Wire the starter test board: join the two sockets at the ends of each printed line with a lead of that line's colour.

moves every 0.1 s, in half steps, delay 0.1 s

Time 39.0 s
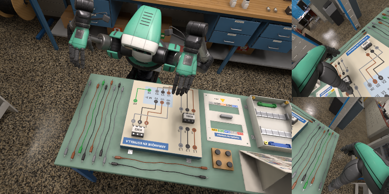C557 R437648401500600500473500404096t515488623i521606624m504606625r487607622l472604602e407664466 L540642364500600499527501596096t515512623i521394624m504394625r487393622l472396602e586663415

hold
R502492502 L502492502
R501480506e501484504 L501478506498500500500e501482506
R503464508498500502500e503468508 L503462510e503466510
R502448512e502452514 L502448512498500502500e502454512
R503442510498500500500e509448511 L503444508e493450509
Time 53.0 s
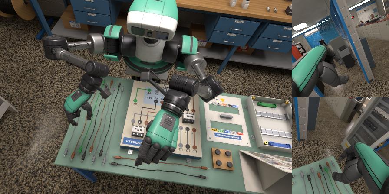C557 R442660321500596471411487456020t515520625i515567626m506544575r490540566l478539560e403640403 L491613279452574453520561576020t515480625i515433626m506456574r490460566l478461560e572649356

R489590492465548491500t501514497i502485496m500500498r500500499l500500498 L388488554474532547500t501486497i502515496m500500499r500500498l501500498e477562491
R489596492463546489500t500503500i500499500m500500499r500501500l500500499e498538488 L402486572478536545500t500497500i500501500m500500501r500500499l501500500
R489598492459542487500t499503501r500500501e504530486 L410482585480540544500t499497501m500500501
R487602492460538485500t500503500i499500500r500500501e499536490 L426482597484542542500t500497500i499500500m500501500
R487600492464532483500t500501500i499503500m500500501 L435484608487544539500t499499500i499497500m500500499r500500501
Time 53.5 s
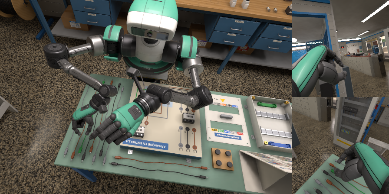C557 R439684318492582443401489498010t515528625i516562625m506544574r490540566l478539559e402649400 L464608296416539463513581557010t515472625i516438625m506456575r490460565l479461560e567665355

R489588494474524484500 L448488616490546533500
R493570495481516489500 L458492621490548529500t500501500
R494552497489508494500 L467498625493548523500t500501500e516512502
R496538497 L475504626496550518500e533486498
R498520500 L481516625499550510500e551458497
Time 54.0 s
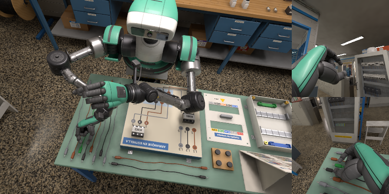C557 R436702316489570430401500515009t515530624i515563625m506544575r490540566l478539559e403657398 L452605328401513499511588545009t515470624i515436625m506456574r490460566l479461560e567672356

L488528623499550506500
L494536620500550500500
L499544617503548494500
L503550615504548488500
L503556613502548484500
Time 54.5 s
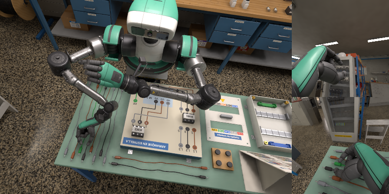C557 R436704316489571430401500515009t515530624i515564625m506544575r490540566l478539559e403657398 L450613361409511541527589537010t515471624i515436625m506456574r490460566l479461560e579654356

L506560610503546478500
L508568608503544474500
L510574604502542468500
L509580600503540462500e489430519
L508586594502538456500e479426521
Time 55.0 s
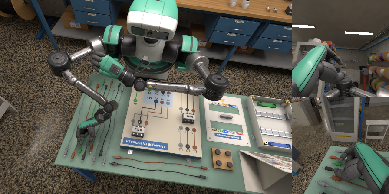C557 R436704316489571430401500515009t515530624i515564625m506544575r490540566l478539559e403657398 L454631390436526572558578523010t515471624i515436625m506456574r490460566l479461560e580638359

L506594588502534452500e467428524
L502602577499528447500e454430526
L499610566497522445500e442436529
L493616552493516445500e429442531
L487624537489512446500e419450534
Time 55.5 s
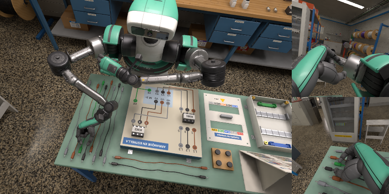C557 R436704316489571430401500515009t515530624i515564625m506544575r490540566l478539559e403658398 L456658410472546584589545505010t515471624i515436625m506456574r490460566l479461560e568623366

L483626520482506451500e415462533
L485622508481502459500e422478528
L490578501487500476500e449490517
R500500500
hold
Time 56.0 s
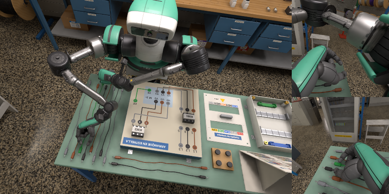C557 R436704316489571430401500515009t515530624i515564625m506544575r490540566l478539559e403657398 L454685414494561579599513498010t515471624i515436625m506456574r490460566l479461560e552618371

hold
hold
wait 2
L500498502
hold
hold
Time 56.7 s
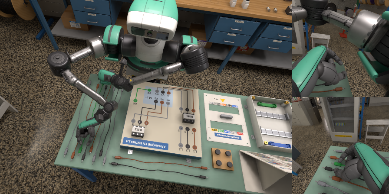C557 R436704316489571430401500515009t515530624i515564625m506544575r490540566l478539559e403658398 L454684414494562578599513498010t515471624i515436625m506456574r490460566l479461560e552617372

hold
L497534496495500493500e487514492
L493566493490498487500e476528487
L493572493488498484500e476530487
L493556491489498488500e479524491
R500498500500502500500 L497542494493500493500e485518494
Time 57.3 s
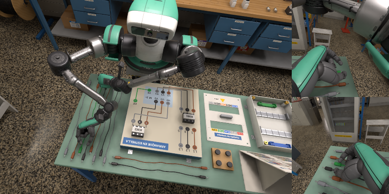C557 R436705316489571430401500515009t515530624i515564625m506544575r490540566l478539559e403658398 L452696412498567574600505498010t515471624i515436625m506456574r490460566l479461560e548623369

L499532496495500495500e488512496
L499528496495500495500e490512497
L497524494495500495500e490508499
L498516498e494508497
Le498502500
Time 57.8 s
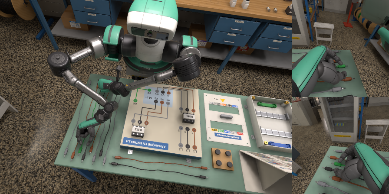C557 R436704316489571430401500516009t515530624i515564625m506544575r490540566l478539559e403658398 L452704411501570571600500498010t515471624i515436625m506456574r490460566l479461560e545626368

L500500500498500500500
hold
hold
R485514494500498500500 L482512512e487522492
R471530488 L465528520e474544486
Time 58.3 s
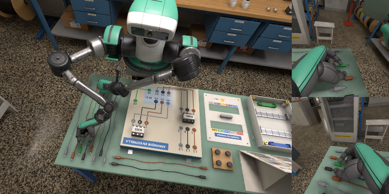C557 R436704316489571430401500516009t515530624i515564625m506544575r490540566l478539559e402658398 L452704411501571570600500498010t515471624i515436625m506456574r490460566l479461560e544627368

R468538486 L461536523e467552488
R475538489 L468534516e477546489
R485530492500498500500 L478528511e481540491
R491522495 L489524509
R494522499 L495522505
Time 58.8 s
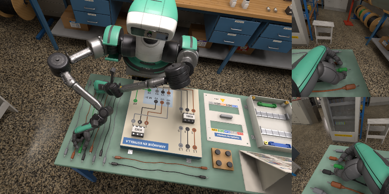C557 R430713313490571430401500514009t515530624i515564625m506544575r490540566l478539559e401661399 L444712415501571571600500498010t515471624i515436625m506456574r490460566l479461560e538638366

R496516499 L497518504
R500508500 Le503514494
hold
hold
Li500499501
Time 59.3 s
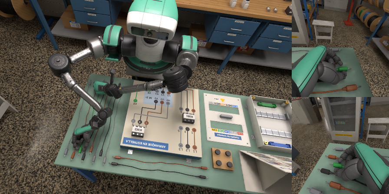C557 R429716313490571430401500514009t516530624i515564625m506544575r490540566l478539559e401662399 L443715416501571571600500498009t515471624i515436625m506456574r490460566l479461560e537641365

hold
Rt499500500
L500502498
Li499499500m500500501
hold
Rt499499500
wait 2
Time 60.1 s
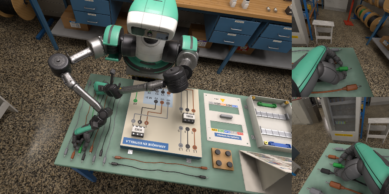C557 R429716313490571430401500514009t515529624i515564625m506544575r490540566l478539559e401662399 L443716416501571571600500498010t515471624i515436625m506456575r490460566l479461560e537641365

Li499498500
R500502500
hold
R500504500 Lr500499500
R500500500 L500500500
hold
hold
Lr500501500
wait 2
Rt499504500i500497500 Lt500496500i500505500
Rt500504500
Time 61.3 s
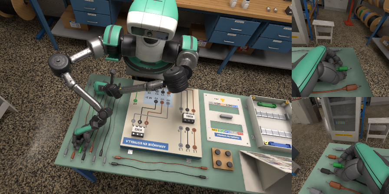C557 R429716313490571430401500514009t515529624i515564625m506544575r490540566l478539559e401662399 L443716416501571571600500498010t515471624i515436625m506456575r490460566l479461560e537641365

Rt500505500i500497500 Lt500496500i501506500
Rt500505500i501496500 Lt500496500i501506500
Lt500496500i501505500
Rt499504500i500496500 Lt500500499i500502500
Rt500503499i500498499 Lt501495498i501506497m500500499r500499499l500500499
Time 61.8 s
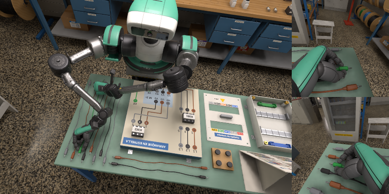C557 R429716313490571430401500514002t516534625i516559625m506544574r490540566l478539559e401662399 L443716415501571571600500498002t515466625i516442626m506456575r490460566l479461560e537641365

Rt500508497i501493497m500500497r500500498l501501499 Lt501490496i502511495m500500497r500500497l500500497
Rt501512496i502489496r500500497l501501497 Lt501492498i501507497l501500497
Rt500507498i501494498m500500497 Lt500494499i500505499m500500497r500500497
Rt500505499i501496499m500500497r500500497 Lm500500497r500500497l501499497
Rm500500497r500500497l500500498 Lm500500497r500500497
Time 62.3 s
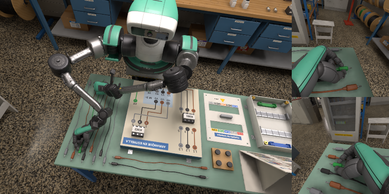C557 R429716313490571430401500514001t516536624i516558625m506544571r490540564l479540557e401662399 L443716415501571571600500498002t515466624i516443625m506456571r490460563l479461557e537641365

Rt500505498m500500497l500500498 Li501506498m500500497r500500497l500500498
Rm500500497r500500497l500500498 Lm500500497r500499498l500499498
hold
Rm500500497r500501498l500501498 L502488500m500500497r500499499
L504468499e514482500
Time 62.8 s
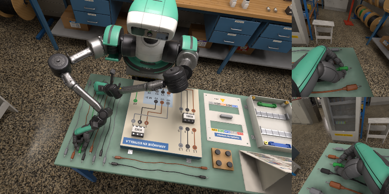C557 R429716313490571430401500514001t516536624i516559625m506544567r490540560l479540554e401662399 L443716415501571571600500498002t515466624i516443625m507456567r490460559l479460554e537641365

R500488502 L514448498497504504500t501494498i501505498r499499499e529480492
R501468504r500501499 L531438496497510510500e552486485
R508446513503502496500 L549440492491518519500e568494477
R517434526507504491500 L566450491486526528500t501493498i501507498r500499499l500500499e582504475
R526432546516508484500 L576462490483534534500t501492497i501509497m500499499r500499498l500499499e586524473
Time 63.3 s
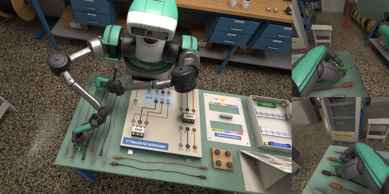C557 R430709315491572431401501515001t516536624i516559625m506544565r490542558l478541553e400658401 L451703414500574567599509490002t515466624i516443625m507456565r490459559l479459553e551637361

R537442568526512475500t501506498i500494498 L578474488481538538500t501490497i502510497m500499498l500499498e588536475
R545458583533516468500t501508498i500492497m500500499r499501499l500501499e497472508 L576484488481540540500t501489497i502511496r500499498
R549472585537518465500t501509498i501491497m500501498r499501498e501458506 L572488489481540540500t501488496i502512495
R550482581541520463500t501511497i502490497e506452503 L570492491481542540500t501487496i502513495m500500499
R549482573543522463500t502512496i502489496e510450499 L566490491479542540500
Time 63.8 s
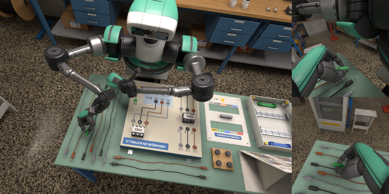C557 R441698333503587451407520529001t516536624i516558625m506545564r490542557l478542552e400649403 L469698410493584554582536455001t515465624i516444625m507455563r490457556l478458551e572647356

R549486569543522463500t502512496i502488496m500500499r500501499e510456499 L566492491481540540500
R550484565543522465500t502513496i502487496l500500499e512458500 L564490488481540540500e534520504
R550482563545522466500i502487495e514460500 L564490488481540540500e554530507
R550486561547522468500e515468496 L564492490481540538500
R553480558545524468500e514464500 L562486486481540540500
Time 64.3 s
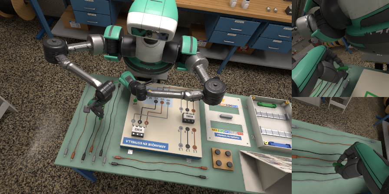C557 R454695351525595482423531556000t516536624i516558625m506545563r490543556l478542551e403639403 L485696406479588543545548425001t515465624i517443625m507455563r490457556l478458551e587655357

R555486560546524470500e511482495 L564492488481540540500
R557484558546524472500e510498489 L564490488481540540500
R561484559548524472500 L564488486481540540500
R567482557548524474500 L565488484481540540500
R577480555550524474500 L567488485481540540500
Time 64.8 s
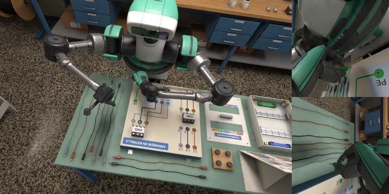C557 R470690367547587510444521580000t516536624i516558625m506545563r490543556l478542551e405638401 L501693402462585537500541409001t515465624i517443625m507455563r490457556l478458551e600659362

R583486545545522478500 L571486483479540540500
R585500529539518481500 L575484482479540540500
R574514518530514486500e527518465 L570482477481540538500
R557528514519510490500 L558480475483538534500
R537534511511506493500 L530494484486530526500t502487496
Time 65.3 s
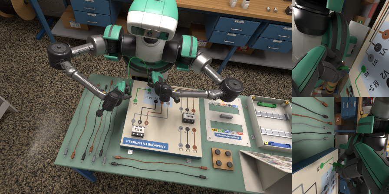C557 R490689376563572528459500591000t516536624i516558625m506545563r490543556l478542551e410643393 L518689397447576538459516410001t515465624i517443625m507455563r490457556l478458551e612661369

R525530509 L498518500491520519500
R515522508t501509497i501492497 L480534513495512509500t502489497i501510497
Rt500505499i500495499 L478534515t502494498i500506498e483508488
Rm500500501r500499501l501500501 L487522510i500506498m500500501e489502492
L493510505t501495499i500506498r500500501l500500501e496500497
